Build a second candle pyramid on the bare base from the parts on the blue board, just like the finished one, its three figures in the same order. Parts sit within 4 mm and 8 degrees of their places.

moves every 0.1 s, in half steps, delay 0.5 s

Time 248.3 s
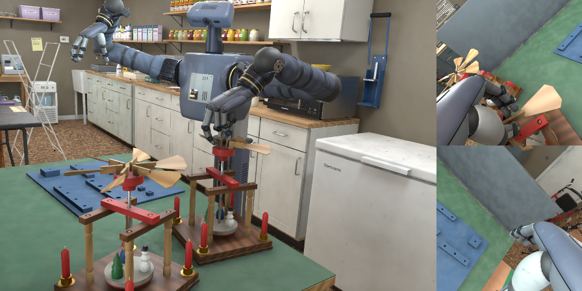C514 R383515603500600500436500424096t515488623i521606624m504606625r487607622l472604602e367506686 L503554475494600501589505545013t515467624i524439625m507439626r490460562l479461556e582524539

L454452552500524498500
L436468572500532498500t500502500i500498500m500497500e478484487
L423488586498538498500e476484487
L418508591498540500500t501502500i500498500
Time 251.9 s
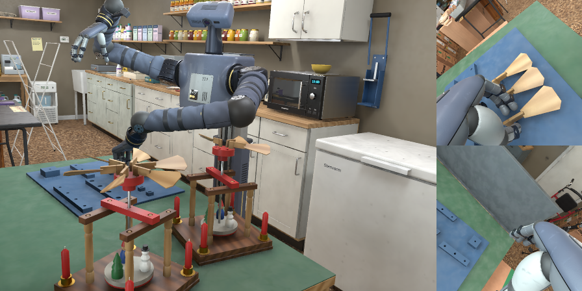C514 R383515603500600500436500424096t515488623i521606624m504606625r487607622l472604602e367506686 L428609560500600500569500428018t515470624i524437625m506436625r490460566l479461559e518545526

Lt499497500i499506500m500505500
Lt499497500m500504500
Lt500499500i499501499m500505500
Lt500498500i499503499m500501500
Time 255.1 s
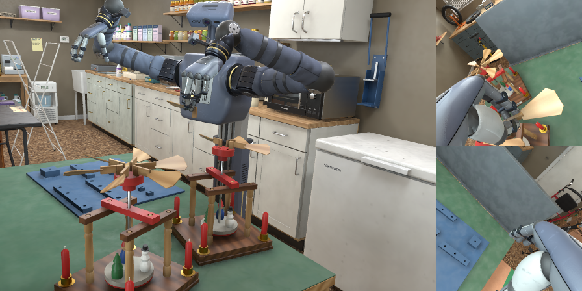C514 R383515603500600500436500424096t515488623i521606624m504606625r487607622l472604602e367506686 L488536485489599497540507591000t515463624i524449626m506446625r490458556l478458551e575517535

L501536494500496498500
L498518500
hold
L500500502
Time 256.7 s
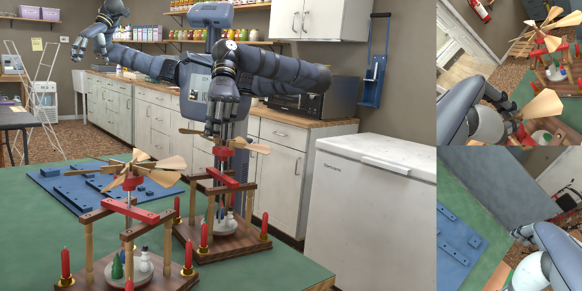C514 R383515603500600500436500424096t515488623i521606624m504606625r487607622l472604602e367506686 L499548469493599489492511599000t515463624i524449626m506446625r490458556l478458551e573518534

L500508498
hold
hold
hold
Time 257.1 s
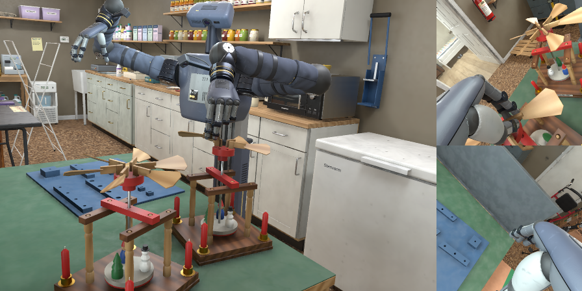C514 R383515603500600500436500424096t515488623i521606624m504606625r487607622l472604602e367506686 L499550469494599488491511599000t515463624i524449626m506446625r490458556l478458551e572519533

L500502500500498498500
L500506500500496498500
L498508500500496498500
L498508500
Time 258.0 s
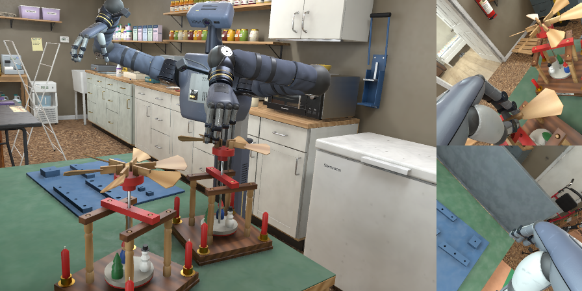C514 R383515603500600500436500424096t515488623i521606624m504606625r487607622l472604602e367506686 L499553469496599488489511599000t515463624i524449626m506446625r490458556l478458551e571519533

hold
hold
L498500498506506499500
L496498497513514499500
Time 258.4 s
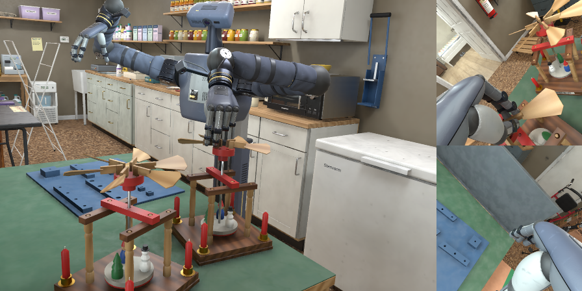C514 R383515603500600500436500424096t515488623i521606624m504606625r487607622l472604602e367506686 L499554469496599488489511599000t515463624i524449626m506446625r490458556l478458551e572519533

L498498502509532498500
L502498511502548498500
L507500516502560500500
L508500518502566500500
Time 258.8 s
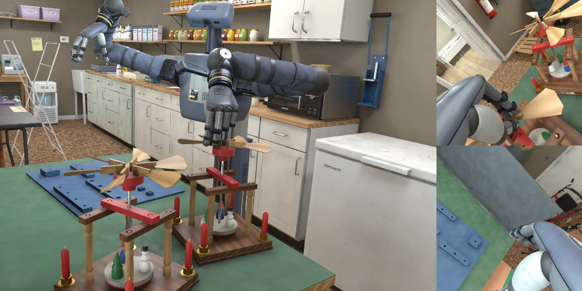C514 R383515603500600500436500424096t515488623i521606624m504606625r487607622l472604602e367506686 L499554469496599489489510599000t515463624i524449626m506446625r490458556l478458551e571519533

L509498516500568502500
L509500514500566502500
L510500512500562500500t503485495r500499500
L510500510500556500500
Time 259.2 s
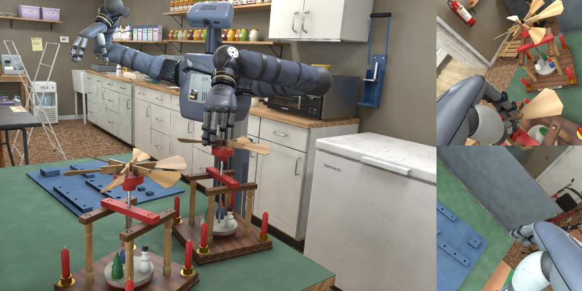C514 R383515603500600500436500424096t515488623i521606624m504606625r487607622l472604602e367506686 L499554470496600496518505598000t515463624i524449626m506446625r490458556l478458551e577521536

L509498506500542502500
L507500504500528500500
L504500503500514500500
hold
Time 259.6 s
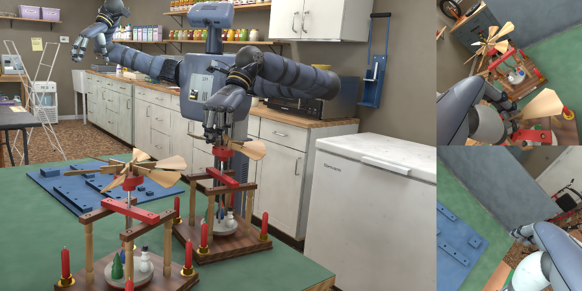C514 R383515603500600500436500424096t515488623i521606624m504606625r487607622l472604602e367506686 L501554474494600499563505577000t515463624i524449626m506446625r490458556l478458551e582524539

hold
Lt502489497i498506498m500505498
Lt501496499i499502499m500502499
Lt500501500i500499500m500499500
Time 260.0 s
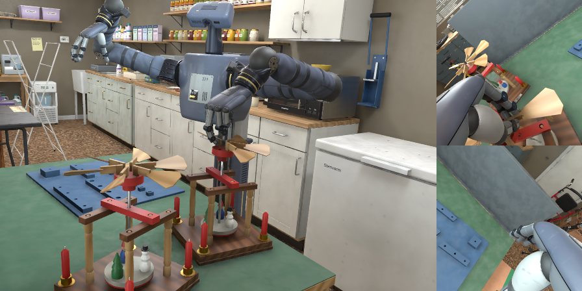C514 R383515603500600500436500424096t515488623i521606624m504606625r487607622l472604602e367506686 L502554475494600501582505557000t515463624i524448626m506446625r490457556l478458551e583524540

Lt500502500i500498500m500498500
Lt500503500i500496500m500496500
Lt500504500i500495501m500496500
Li500492500m500495500r500502504l500502504
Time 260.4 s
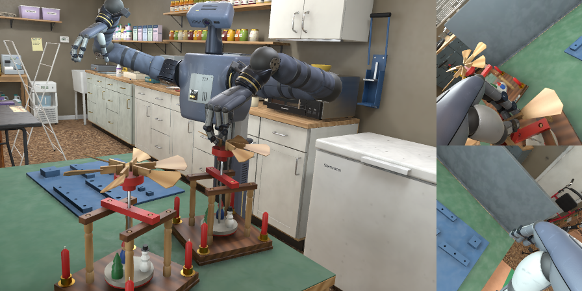C514 R383515603500600500436500424096t515488623i521606624m504606625r487607622l472604602e367506686 L502554475493600501583505556001t515463624i524448626m506446625r490457556l478458551e583524540

Lt500501500i500495499m500497500r500501504l500501503
Lt500499500r500502507l501502506
Ll501500503
L500498500r500500504l500500503
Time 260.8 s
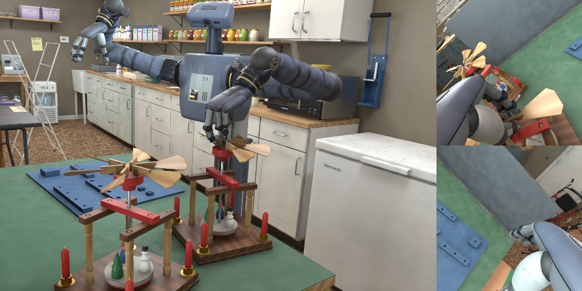C514 R383515603500600500436500424096t515488623i521606624m504606625r487607622l472604602e367506686 L502554475493600501582505556006t515466624i524445626m506443625r490457556l478458551e583524540

L502480500r500500502l500500502
L502460502m500499500r500500502
L496446511500504500500e489480494
L483440523500510498500t500502500i499499500m500498500r500500502l501500501
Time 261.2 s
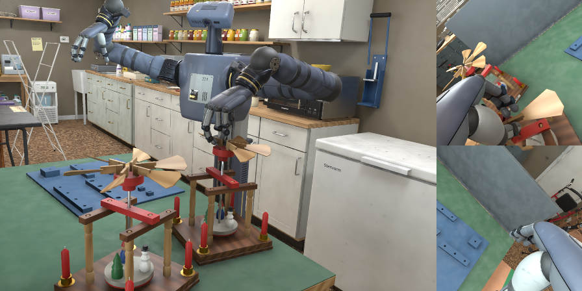C514 R383515603500600500436500424096t515488623i521606624m504606625r487607622l472604602e367506686 L502554475493600501582505556013t515467624i524439625m506440625r490459562l478460555e583524540

L459446549500522498500r500500501
L435462574500532498500t500503500i500498500m500498500
L422482590500538498500i500498500l500501501
L415500595500542500500i500498500m500498500
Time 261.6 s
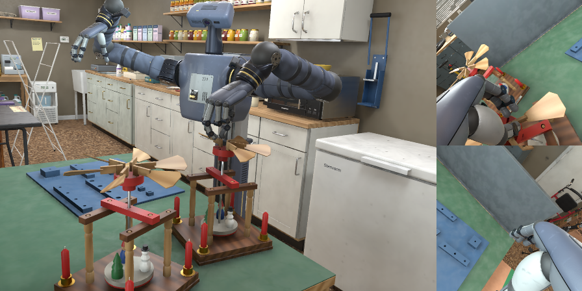C514 R383515603500600500436500424096t515488623i521606624m504606625r487607622l472604602e367506686 L502548475493600501583505556012t515467624i524439625m506439625r490459565l478460558e582522539

L415520595500542500500e471488484
L417536593500540498500t500501500i500499500
L418548589500538498500
L418560587500538500500
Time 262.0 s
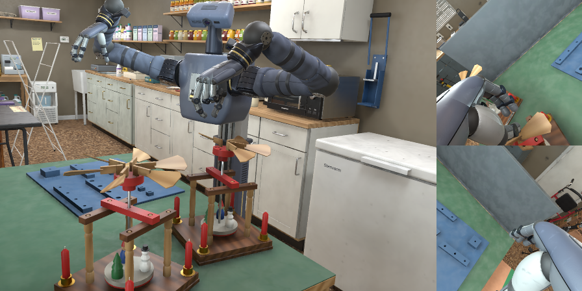C514 R383515603500600500436500424096t515488623i521606624m504606625r487607622l472604602e367506686 L492537488495600501592504539016t515469625i524438625m506437625r490459566l479460559e577519536

L421564584500538500500
L423566584500536500500
L423562584498536500500e432504475
L421560586498536500500e419502477
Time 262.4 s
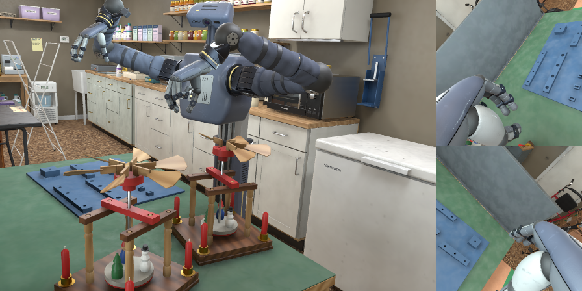C514 R383515603500600500436500424096t515488623i521606624m504606625r487607622l472604602e367506686 L473543509497600502600503509019t515470624i523436625m506436625r490460566l479461560e569518532

L421558586498536500500e408512479
L421560586498536500500e408520483
L423564584500536502500e402522490
L426570583500536502500
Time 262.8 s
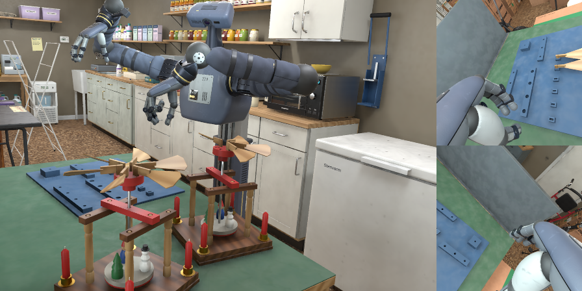C514 R383515603500600500436500424096t515488623i521606624m504606625r487607622l472604602e367506686 L456557528499600502598502480020t515471624i524436625m506436625r490460566l479461560e556519526

L428576579498534500500
L433582574498530500500
L445588560500524502500e419546516
L460588545500520502500
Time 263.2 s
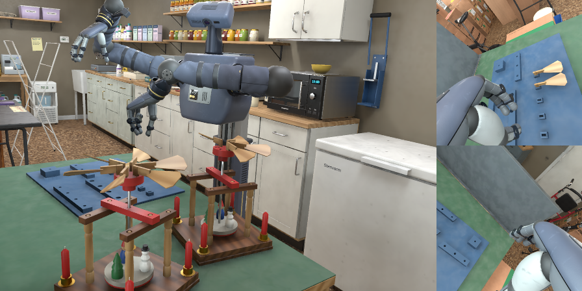C514 R383515603500600500436500424096t515488623i521606624m504606625r487607622l472604602e367506686 L438571547500600501589500454020t515471624i524436625m506436625r490460566l479461560e534523523

L479572524
L494550507
L500526498500500502500
hold
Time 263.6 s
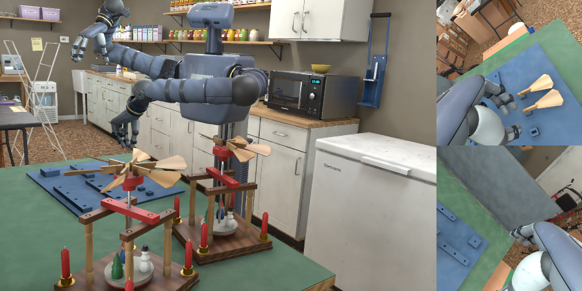C514 R383515603500600500436500424096t515488623i521606624m504606625r487607622l472604602e367506685 L423588564501600500574500433020t515471624i524436625m506436625r490460566l479461560e513532525

hold
hold
L500512500
L502524500
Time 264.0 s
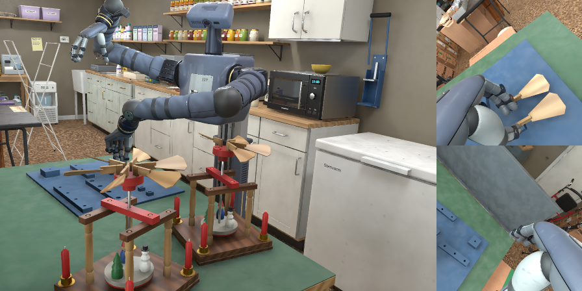C514 R383515603500600500436500424096t515488623i521606624m504606625r487607622l472604602e367506685 L419602569500600500570500428020t515471624i524436625m506436625r490460566l479461560e508539527

L502530500
L500526500t500495500i500503500m500504500
L500514502t500494500i500504500m500505500
L500504502i500504500m500505500
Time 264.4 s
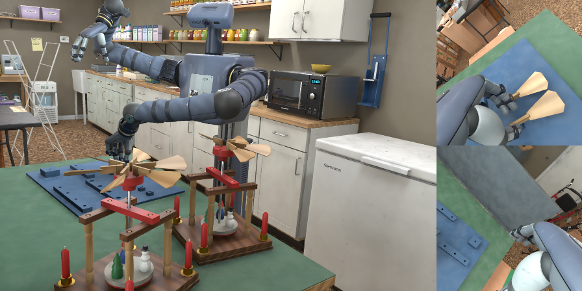C514 R383515603500600500436500424096t515488623i521606624m504606625r487607622l472604602e367506685 L419603569500600500569500428020t515471624i524436625m506436625r490460566l479461560e508540527

Lt500495500i500504500m500505500
Lt500495500i500504500m500505500
Lt500495500i500505500m500505500
Lt500495500i500505500m500505500
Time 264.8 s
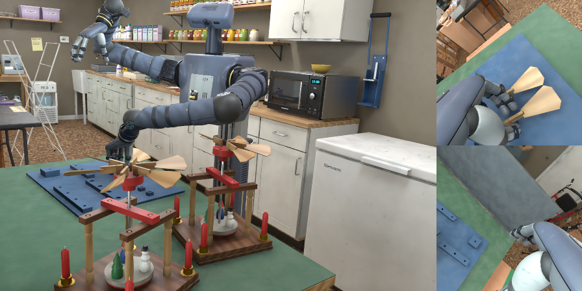C514 R383515603500600500436500424096t515488623i521606624m504606625r487607622l472604602e367506685 L419609569500600500570500428016t515469625i524437625m506437625r490460566l479461560e508543528

Lt500500499i500505500m500501500
Lt501496499i500501500m500502499
Lt501490496i499502498m500504497r500500499l500499499
Lt502484495i499504498m500507497r500500497l501500497
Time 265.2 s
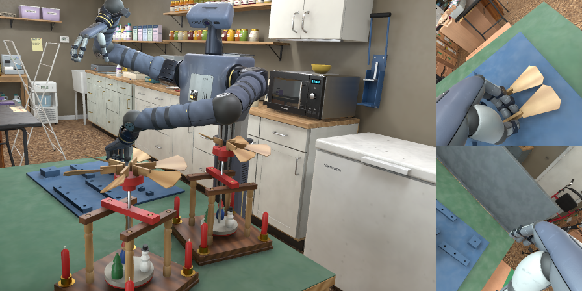C514 R383515603500600500436500424096t515488623i521606624m504606625r487607622l472604602e367506685 L419609569500600500570500428004t515462625i524442625m506444626r490460566l479461560e508543528

Lt502483494i498506497m499507496
L502498500r500500497l501499497
L502488500t501486495i498507497m499508496r500500497l501499497
L500472500e503480496
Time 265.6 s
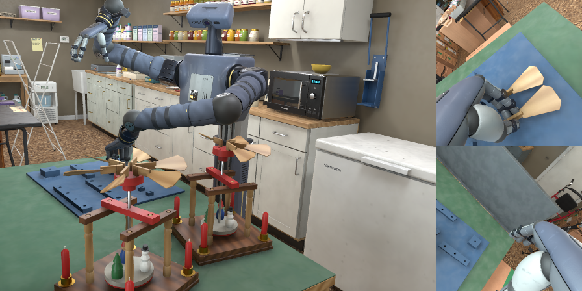C514 R383515603500600500436500424096t515488623i521606624m504606625r487607622l472604602e367506685 L419609569500600500569500428002t515462625i524445626m506445626r490460566l479461560e508543528

L503452496500498500500r500500497l500500498e508468493
L508434489500494500500e519462490
L525418470502480498500r500499497l500500498e544448483
L543410450502466498500
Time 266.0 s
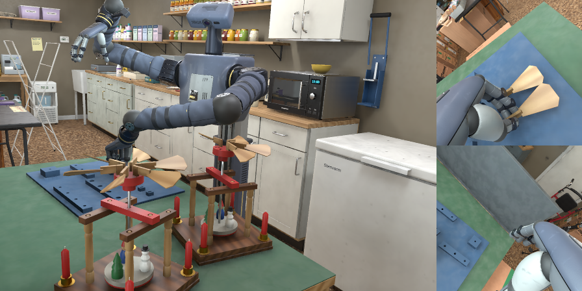C514 R383515603500600500436500424096t515488623i521606624m504606625r487607622l472604602e367506685 L419609569500600500570500428000t515460624i523444625m506445625r490460563l479461556e508543528

L557412434502456498500
L565418426502450498500i499507498r500499498l500499499
L566426420502446500500e602450499
L568432418504444501500
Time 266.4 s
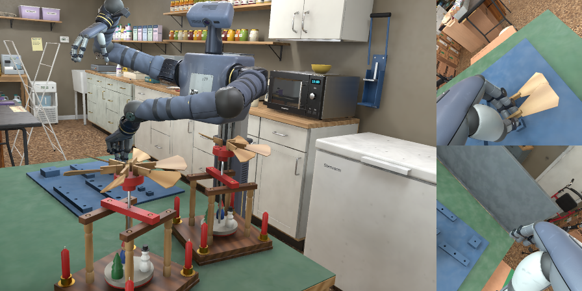C514 R383515603500600500436500424096t515488623i521606624m504606625r487607622l472604602e367506686 L420597567500600500572500431000t515460624i523445625m506445625r490460560l479460554e513534525

L569436416504442501500r499499499l500499499
L571440413502440498500
L573442413502440498500
L571442413504440501500e577486524
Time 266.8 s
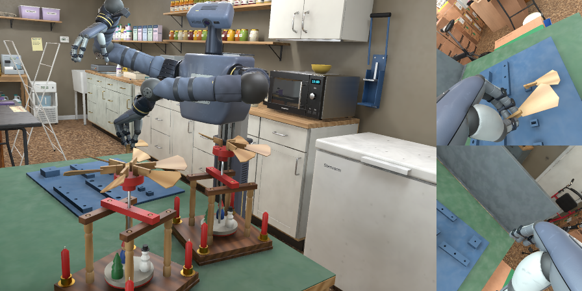C514 R383515603500600500436500423096t515488623i521606624m504606625r487607622l472604602e367506686 L433578552500600502592501460000t515460624i523444625m506445625r490458557l479460552e535522523

L571438415504442501500e566484526
L571434417502444500500e554484526
L568434418500444500500
L569434416502442502500
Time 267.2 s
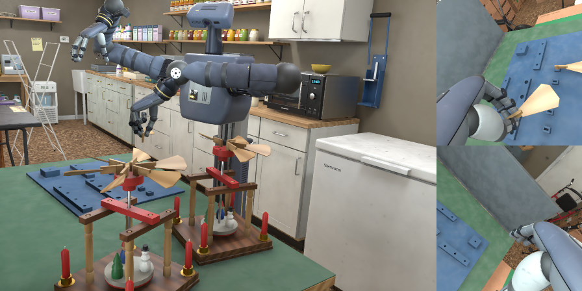C514 R383515603500600500436500424096t515488623i521606624m504606625r487607622l472604602e367506686 L449564533498600504600502505000t515460624i523445625m506445625r490458556l478458551e556518527

L573440413502440502500
L576448412500438500500
L575460407500436500500
L575474403500434502500e507492506
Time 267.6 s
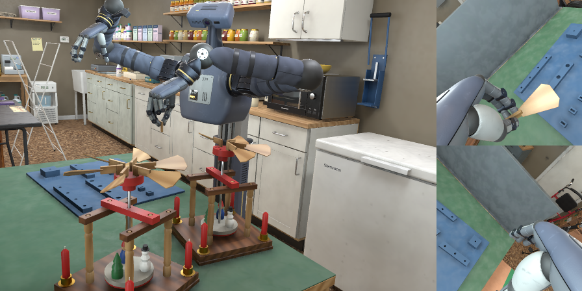C514 R383515603500600500436500424096t515488623i521606624m504606625r487607622l472604602e367506686 L464550514494600504588503548000t515460624i523445625m506445625r490457556l478458551e569515532

L576494401500434502500e504494503
L573512407498436500500e496502497
L556536426498450498500e496504497
L536552446498464500500
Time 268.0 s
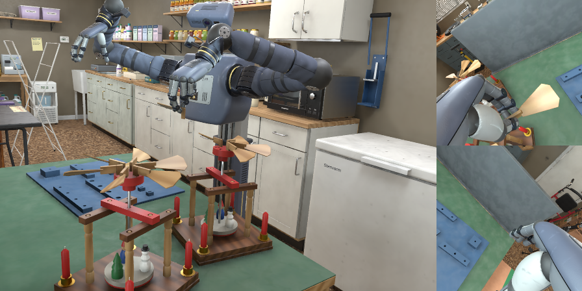C514 R383515603500600500436500424096t515488623i521606624m504606625r487607622l472604602e367506686 L480537495490599502557504582000t515460624i523445625m506445625r490457556l478458551e574514535

L514552470498480500500
L504546491
L500526500
hold
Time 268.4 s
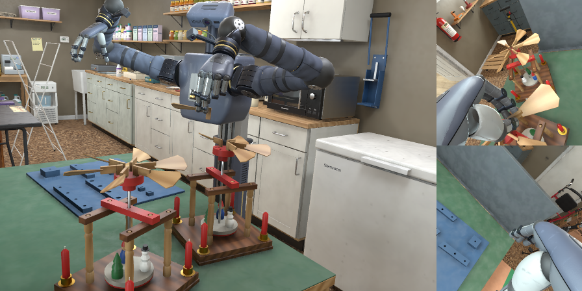C514 R383515603500600500436500424096t515488623i521606624m504606625r487607622l472604602e367506686 L497537474488599497512504599000t515460624i523445625m506445625r490457556l478458551e574514535

hold
hold
L498500502498502500500
L497502504494504499500
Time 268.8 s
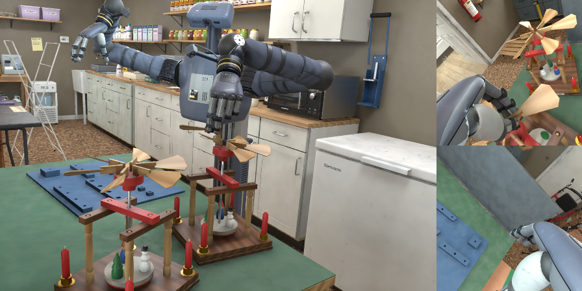C514 R383515603500600500436500424096t515488623i521606624m504606625r487607622l472604602e367506686 L500547468489599495499505600000t515460624i523445625m506445625r490457556l478458551e575517535

L500508502
L500512500
L500512500
L500510500
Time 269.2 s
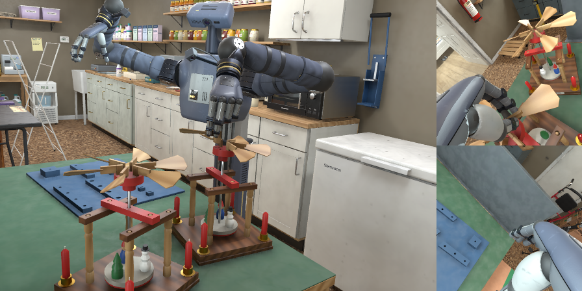C514 R383515603500600500436500424096t515488623i521606624m504606625r487607622l472604602e367506686 L500548469489599494500506600000t515460624i523445625m506445625r490457556l478458551e575517535

L500508500
L500506500
hold
hold
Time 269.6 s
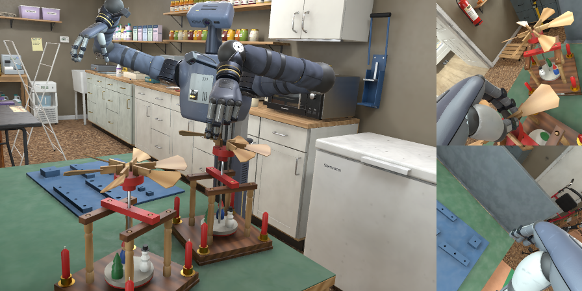C514 R383515603500600500436500424096t515488623i521606624m504606625r487607622l472604602e367506686 L500550469490599492501508600000t515460624i523445625m506445625r490457556l478458551e576518535

hold
L500502500
L500504500
L500506500502498502500
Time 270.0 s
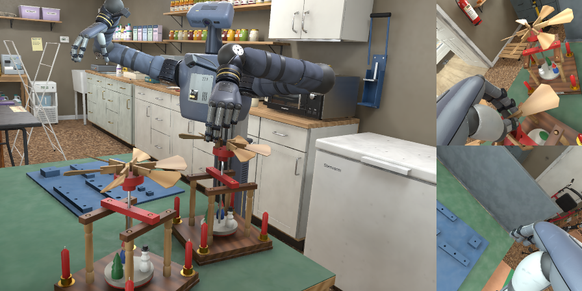C514 R383515603500600500436500424096t515488623i521606624m504606625r487607622l472604602e367506686 L500551469490599493501508600000t515460624i523445625m506445625r490457556l478458551e576518535

L498508500
L498506500500500500500
L500506500
hold
L500502500
hold
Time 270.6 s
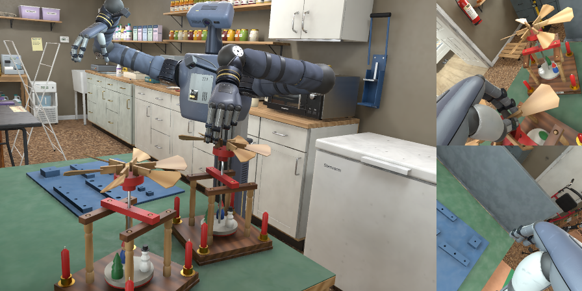C514 R383515603500600500436500424096t515488623i521606624m504606625r487607622l472604602e367506686 L499552469489599493500507600000t515460624i523445625m506445625r490457556l478458551e576518535

hold
L498500502503508496500t500486495i499508497m500507497
L495500503505518495500
L496500507503532496500
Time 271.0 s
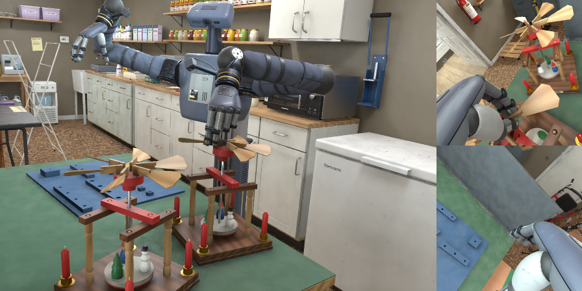C514 R383515603500600500436500424096t515488623i521606624m504606625r487607622l472604602e367506686 L499553469489599493501507600000t515460624i523445625m506445625r490457556l478458551e576519535

L501500513500548498500
L507498516500560500500
L509498516502566502500
L509500514502566502500
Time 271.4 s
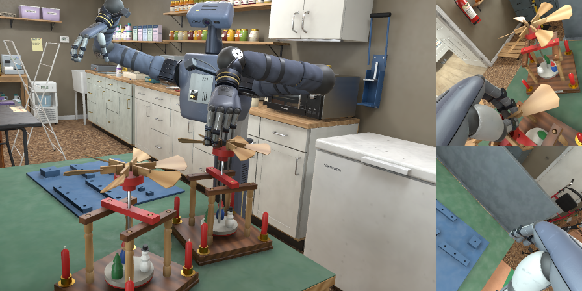C514 R383515603500600500436500424096t515488623i521606624m504606625r487607622l472604602e367506686 L499554469490599495505506600000t515460624i524445625m506445625r490457556l478458551e575519535

L510500512500566500500
L512500511500564500500
L512500509500556500500
L509500506500542500500
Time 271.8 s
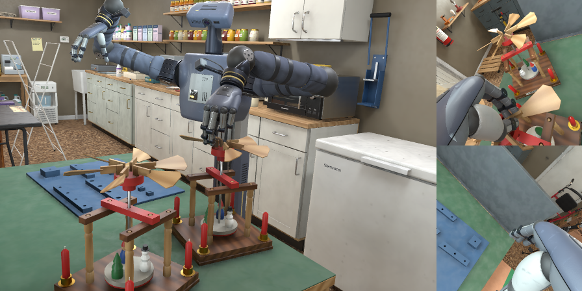C514 R383515603500600500436500424096t515488623i521606624m504606625r487607622l472604602e367506686 L499554472491600500542504590000t514460624i524445625m507445626r490457556l478458551e581521539

L505500503500528500500e493490496
L504500503500514500500
hold
Lt502486495i498507497
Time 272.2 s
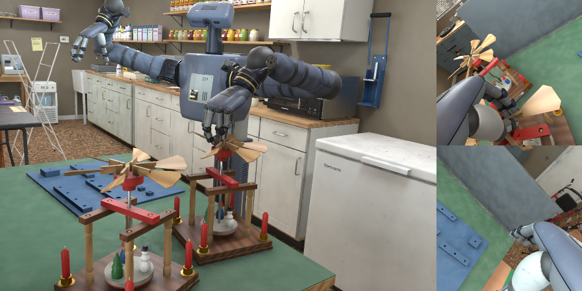C514 R383515603500600500436500424096t515488623i521606624m504606625r487607622l472604602e367506686 L502554475492600505580504560000t514460624i524445625m507445626r490457556l478458551e582523539

hold
hold
hold
hold
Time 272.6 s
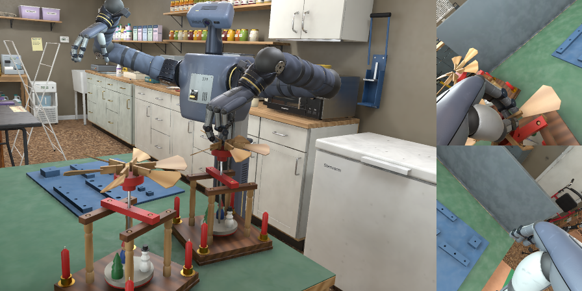C514 R383515603500600500436500424096t515488623i521606624m504606625r487607622l472604602e367506686 L503554475492600506589504545000t514460624i524445625m507445626r490457556l478458551e581521539

Lt501489496i499505498m499506497
Lt500496499i500502499m500502499
Lt500501500i500499500m500499500
Lt500502500i500498500m500498500
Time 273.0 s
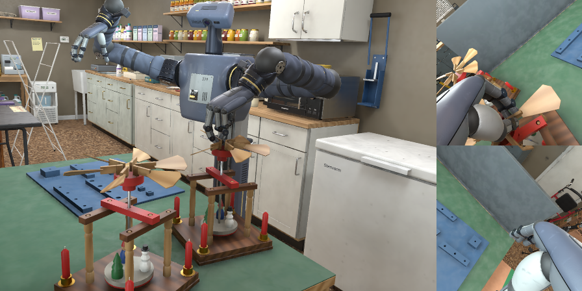C514 R383515603500600500436500424096t515488623i521606624m504606625r487607622l472604602e367506686 L503554475492600506589504545000t515460624i523445625m507445626r490457556l478458551e581521539

Lt500503500i500497500m500497500
Lt500504500i500496500m500496500
Lt500504500i500496500m500496500r500501502l500502504
Li500498500r500502506l500501503
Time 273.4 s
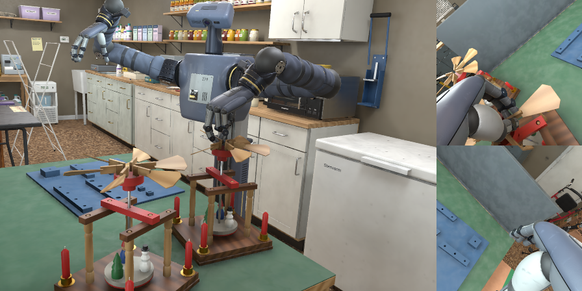C514 R383515603500600500436500424096t515488623i521606624m504606625r487607622l472604602e367506686 L503554475492600506589504545002t515461625i524444625m507444626r490457556l478458551e581522539

Lr500500505l501502506
Lr500501503
L500496500r500500502l500500503
L500480498r500500502l500500502
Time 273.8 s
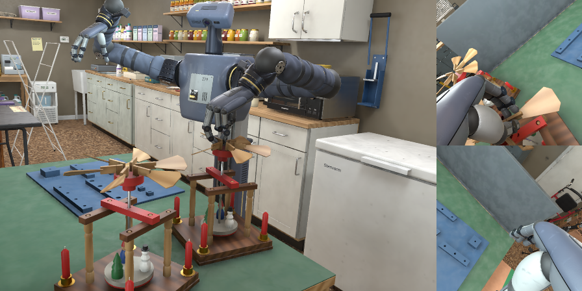C514 R383515603500600500436500424096t515488623i521606624m504606625r487607622l472604602e367506686 L503554475492600506589504545010t514465625i524440625m507440626r490458557l478459552e581522539

L502460500r500500502
L496446507500504500500r500500502
L486440519500508500500t501502500i500498501m500499500r500500502l501500501
L460444545498518500500r500500502
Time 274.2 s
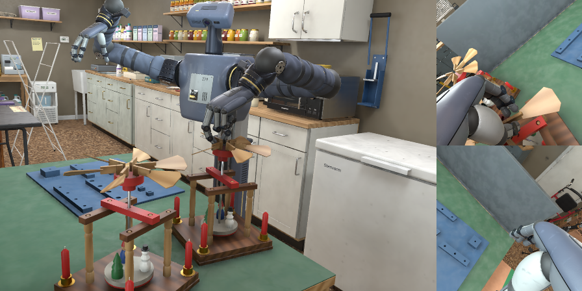C514 R383515603500600500436500424096t515488623i521606624m504606625r487607622l472604602e367506686 L503553475492600506589504545012t514467624i524440625m507439626r490459562l478461557e581521539

L437458568498526498500t500503500i500498500m500498500
L421476586498530498500r500501501
L415494595500534498500t500502500i500498500m500498500
L413512594500534500500e474488486
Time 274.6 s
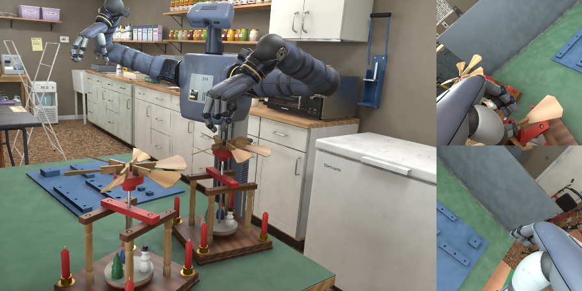C514 R383515603500600500436500424096t515488623i521606624m504606625r487607622l472604602e367506686 L502542477492600506590505542013t515467625i524439625m507439626r490459564l478461559e579519538

L413524592498534500500e470484486
L418538591498534500500
L418550589500532500500
L418558587500530500500
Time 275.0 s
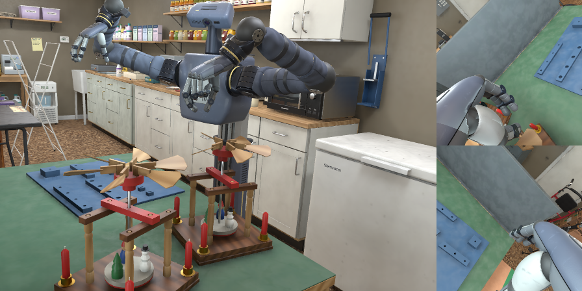C514 R383515603500600500436500424096t515488623i521606624m504606625r487607622l472604602e367506686 L486537495495600506598503521018t515470625i524437625m507437626r490460566l479461559e575517535

L421560584498530500500
L423560584498530500500e433496478
L421556586498530500500
L420554588498530502500
